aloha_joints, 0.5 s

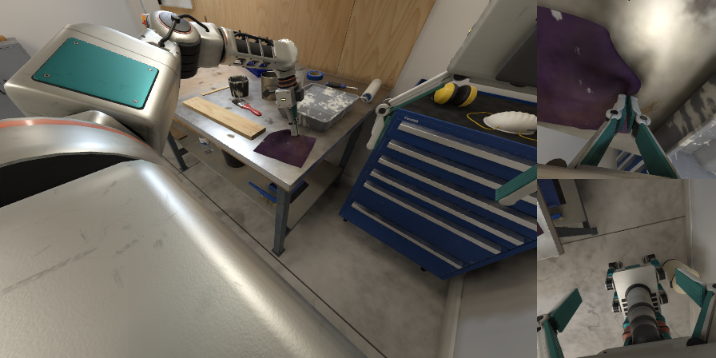R joints 128 10 -85 94 -98 120 -134, 419 6 1142, 0 0 -100, 0 -100 0, 144. L joints -64 138 51 63 153 -82 -45, 693 406 904, 7 -25 -97, 97 23 1, 3. Torso joints 236. Camera 132 53 1320, 51 45 -74, 67 -75 0
[-1.126, 2.411, 0.894, 1.091, 2.666, -1.427, -0.787, 0.02, 2.231, 0.182, -1.488, 1.644, -1.716, 2.097, -2.334, 1.00, 0.236]

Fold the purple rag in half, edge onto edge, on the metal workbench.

[-0.747, 2.095, 0.810, 1.773, 2.171, -1.177, -0.486, 0.00, 2.233, 0.182, -1.487, 1.645, -1.716, 2.099, -2.333, 1.00, 0.236]
